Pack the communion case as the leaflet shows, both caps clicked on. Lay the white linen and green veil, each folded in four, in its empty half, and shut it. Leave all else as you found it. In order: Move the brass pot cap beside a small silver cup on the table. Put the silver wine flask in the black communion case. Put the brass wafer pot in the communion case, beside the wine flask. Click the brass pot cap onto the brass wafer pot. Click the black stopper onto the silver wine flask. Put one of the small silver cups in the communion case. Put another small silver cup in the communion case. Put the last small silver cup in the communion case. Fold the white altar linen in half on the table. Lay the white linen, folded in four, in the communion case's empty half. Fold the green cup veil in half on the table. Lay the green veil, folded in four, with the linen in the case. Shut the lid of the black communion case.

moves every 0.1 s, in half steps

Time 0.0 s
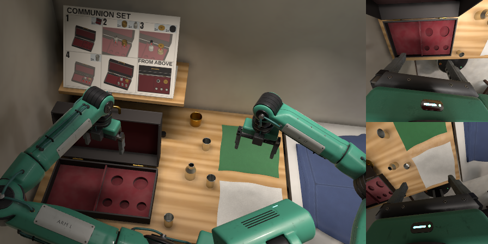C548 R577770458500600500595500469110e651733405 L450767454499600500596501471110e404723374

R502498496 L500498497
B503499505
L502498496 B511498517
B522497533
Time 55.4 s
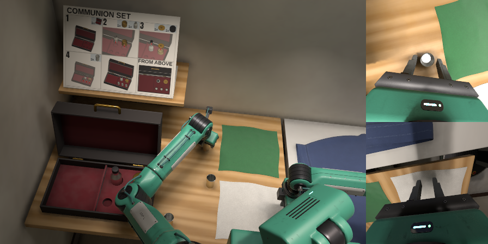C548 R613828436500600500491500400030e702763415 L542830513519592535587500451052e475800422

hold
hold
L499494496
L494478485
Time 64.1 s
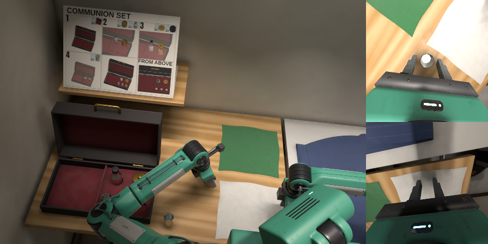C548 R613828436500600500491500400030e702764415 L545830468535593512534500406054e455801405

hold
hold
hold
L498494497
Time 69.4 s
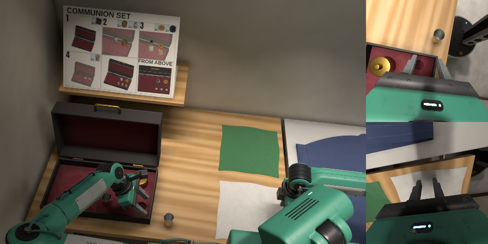C548 R612828436500600500491500400030e702764415 L486821430553585496492500400054e419741354

L563494454499522486500
L541502469500516490500
L522508483501510494500
hold
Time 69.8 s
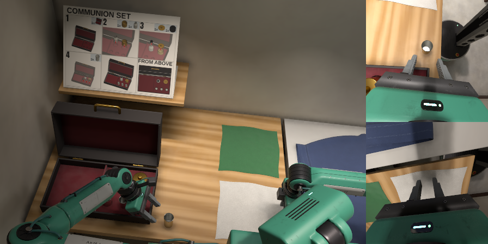C548 R612828436500600500491500400030e702764415 L494822425557581490482500402054e419744355

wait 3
L502498499
hold
hold
L518506497
L534516495
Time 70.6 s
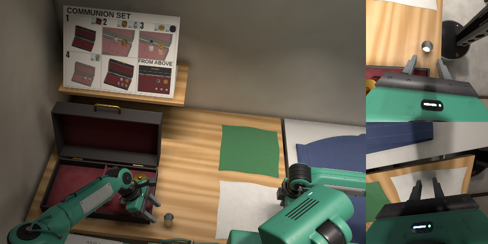C548 R612828436500600500491500400030e702764415 L495823425557581490482500402054e419745356

L545524493
L548526494500498500500
L538520494
L526512495
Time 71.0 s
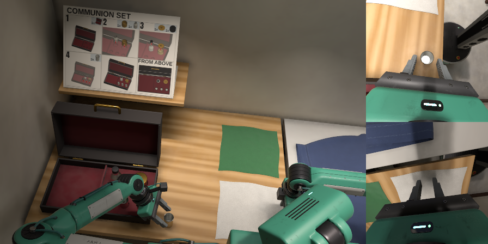C548 R612828436500600500491500400030e702764415 L504829424558581490483500402054e419753360

L515504496
L505500496500500500500
hold
L502498499500500500471
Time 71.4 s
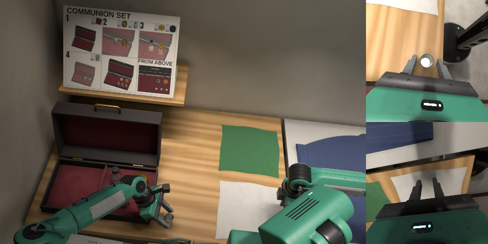C548 R612828436500600500491500400030e702764415 L506829423558581490483500402054e419754360

L502498499
hold
hold
L499494498
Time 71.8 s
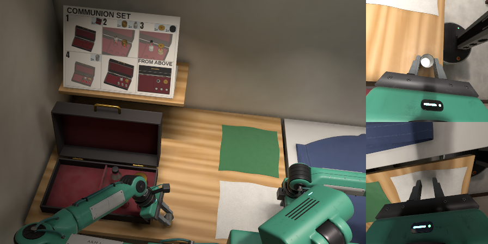C548 R612828436500600500491500400030e702764415 L506829423558581490483500402034e419754361

L490478500
L480460503
L468440507
L456430515
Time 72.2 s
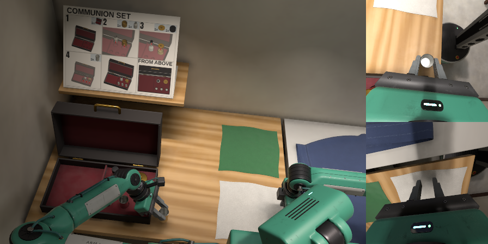C548 R612828436500600500491500400030e702764415 L501822425558581490483500401034e419748358

L444440532
L437460546
L434482545
L435498537
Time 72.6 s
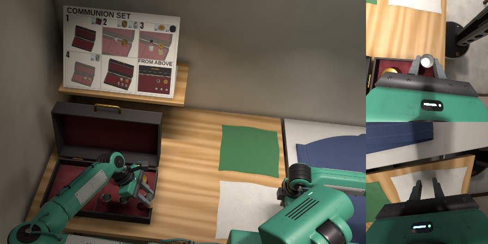C548 R612829436500600500491500400030e702764415 L486813434558581490483500402034e419746357

L451508522
L470514510
L487510502
hold
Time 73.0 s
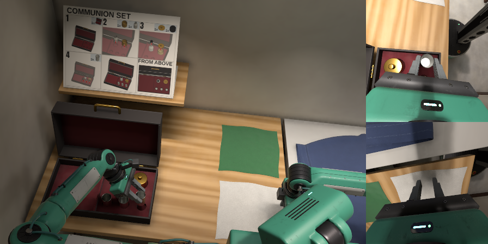C548 R612828436500600500491500400030e702764415 L480815437558581490483500402034e419747357

hold
hold
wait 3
L502516499
L503532500
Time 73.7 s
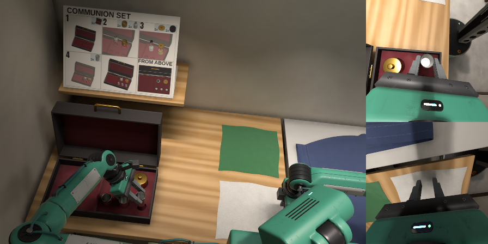C548 R613828436500600500491500400030e702764415 L480816437558581490483500402034e419748358

L503540500
L503536498
L503532498
L500524497
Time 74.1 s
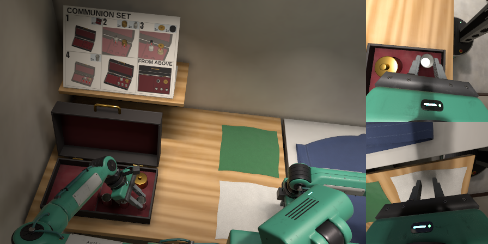C548 R612828436500600500491500400030e702764415 L480826437558581490483500402034e419751360

L500512497
hold
hold
L503498498500500500511
hold
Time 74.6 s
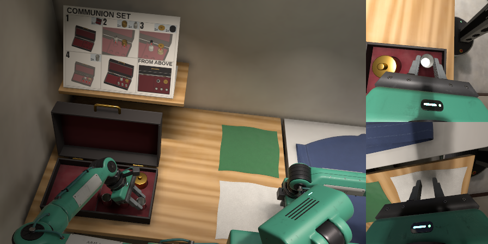C548 R612828436500600500491500400030e702764415 L480827437558581490483500402034e419752360

hold
hold
L508486497
L518464497501500502500
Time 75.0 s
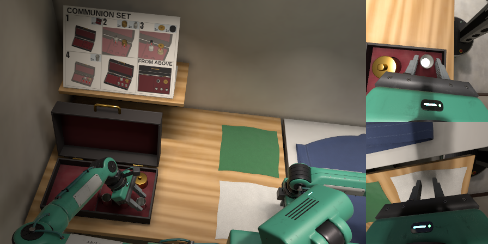C548 R612828436500600500491500400030e702764415 L481826437558581490483500402045e419752360

L533442497501500504500
L552424499501500504500
L568424504502500506500
L580434510500500507500
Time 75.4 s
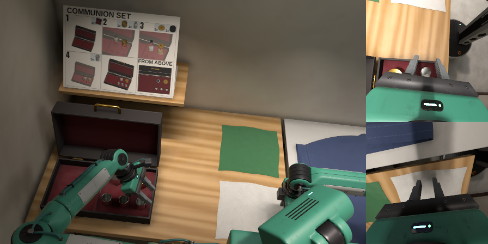C548 R613828436500600500491500400030e702764415 L491812437555583491483500401045e419752361

L590450517500500507500
L595468523500498507500
L599486525502498509485e538584594
L602496525503500510500e552582601
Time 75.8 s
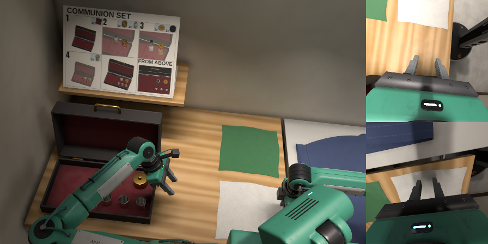C548 R612829436500600500491500400030e702764415 L511805442550586491484499401044e425770376

L604504521502500513500e560574603
L602514515502498516500
L600520507504496519500
L598526496504496525500
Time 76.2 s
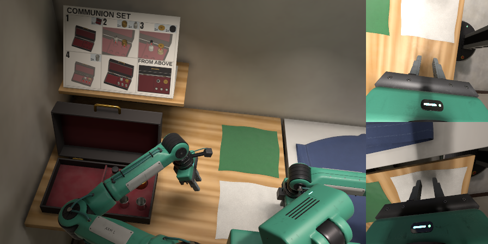C548 R612829436500600500491500400030e702763415 L533808446539592494485500401030e439783398

L590534487505496529500
L581542478505496534500
L569552475505496536500
L554560479505496534500e576508563
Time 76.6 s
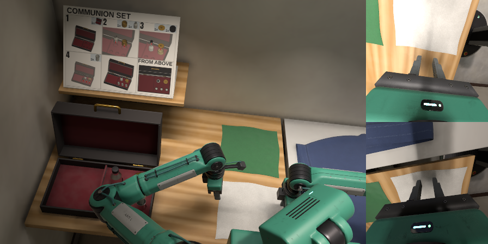C548 R613828436500600500491500400030e702763415 L551818443515599498488500401030e459791416

L535558486503496528500e552494546
L514546492502498519500
L504530495500500510500
hold
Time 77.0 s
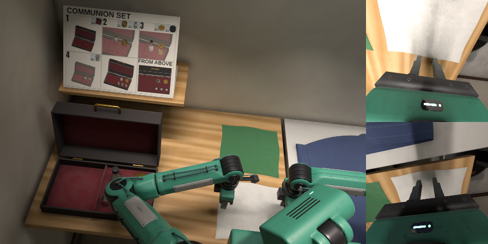C548 R613828436500600500491500400030e702763415 L555828441500600500490500400030e467791422

hold
hold
hold
hold
R500518497 L500518500502498499500
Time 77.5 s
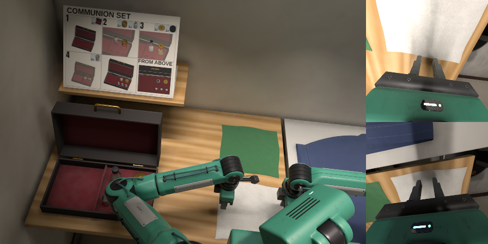C548 R613829436500600500491500400030e702764415 L555829441500600500490500400030e467791422

R500538497500502500500 L498536501
R500542497 L498540501500498500500
R502534499 L498534501
R502528499 L499530498
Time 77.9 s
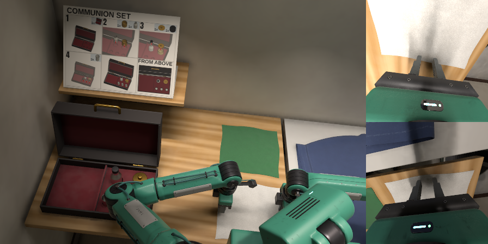C548 R613837436500600500490500401030e702768414 L555836442500600500492500400030e466794420

R500524497 L499524498
L499512498
R500504497
R500504497500500500493 L500502500500500500493
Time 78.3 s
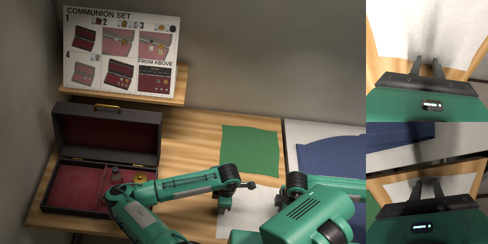C548 R613840436500600500490500401029e701770414 L555839442500600500491500400030e466795419

hold
R500504497500500500493 L500502497500500500493
hold
R500504500500500500493 L499502498501500502493
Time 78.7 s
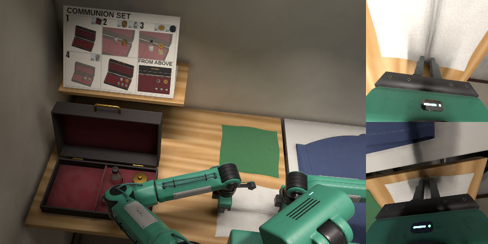C548 R613840436500600500490500401016e701770414 L555839442500600500491500400017e466795419

hold
R502504499500500500497 L500502500500500500497
hold
R502504499500500500497 L499502498500498500497
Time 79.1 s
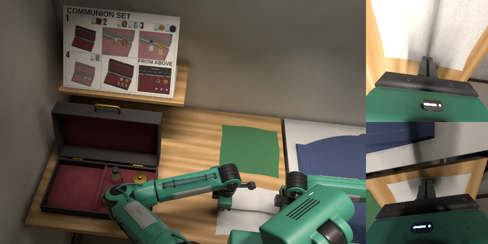C548 R613840436500600500490500400003e701770414 L555839442500600500491500400003e466795419

hold
hold
hold
R500474493 L500472493
R499442486 L499442486
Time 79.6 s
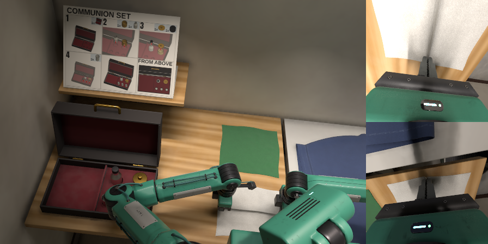C548 R613838435500600500490500400002e702769414 L555837441500600500492500400002e466795419

R500416480 L498416481e497452525
R500404477 L497404477e493426533
R500400480 L497398480498500501500e495408536
R500402487497500500500 L499402486496500501500e497408532
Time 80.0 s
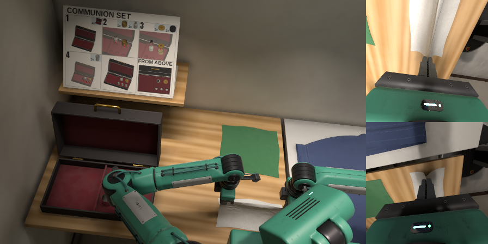C548 R612818432500600501490501401002e703759415 L555818437500600501492501400002e465781425

R502418506492500499500 L500420507491500502500e503420528
R503444530486500501500 L503444530487500502500e507434522
R504496552481500502500 L505494549481500502500e513460518
R506542564478500501500 L506540561478500501500e520500513
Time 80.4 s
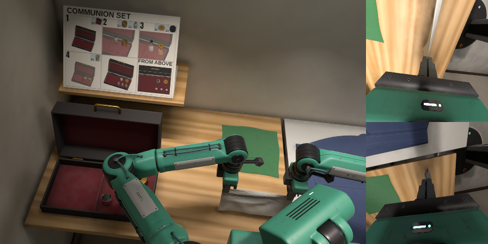C548 R613807437499600491490491401002e702754416 L555807443499600491492491401002e466766430

R504568562477500503500 L506568564477498503500e530526513
R505574559477500503500 L505574559477500503500
R505574556478500501500 L506572558478500501500
R505570559478500501500 L505570559478500501500
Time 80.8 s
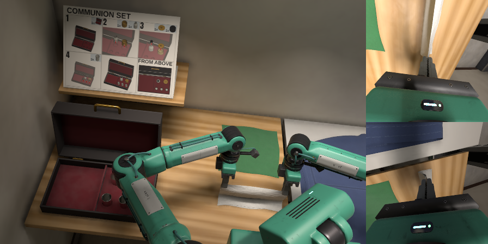C548 R614821449498597475490474404002e696763419 L556820455498597475493475403002e474773433

R506562564478500501500 L506564564478500501500
R504554565481500502500 L507556565481500502500
R504538555487500502500 L505540554486500501500
R503524538491500502518 L503524538491500502518
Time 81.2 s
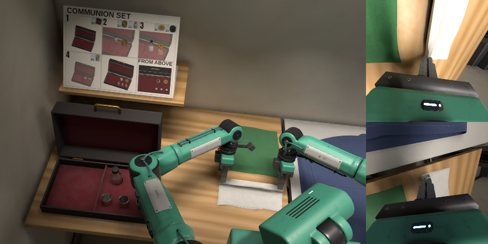C548 R615834463496591459491459409002e685770424 L557833469497591460494460409002e485778437

R502508519 L502510519
L501502504500500500500
hold
hold
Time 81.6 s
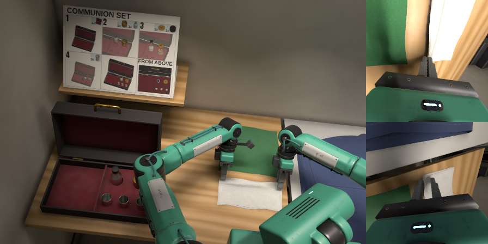C548 R616836467496590457491457410020e682771425 L558836473497590457494457410002e488778438

hold
hold
hold
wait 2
R501474514 L501472514
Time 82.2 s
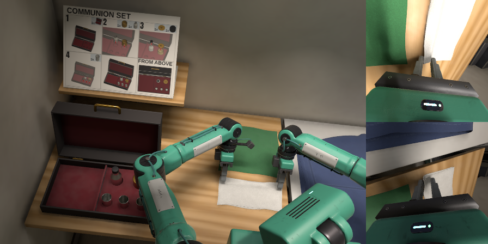C548 R616836467496590457491457410020e682771425 L558836473497590457494457410020e488778438

R502452526500496500500 L504450532501504502500
R501450514505484496500 L506450541504514499500e537464522
R498464491508472494500 L507464542507526500500e539454521
R495474476510466493500 L506474538509532498500e539452521
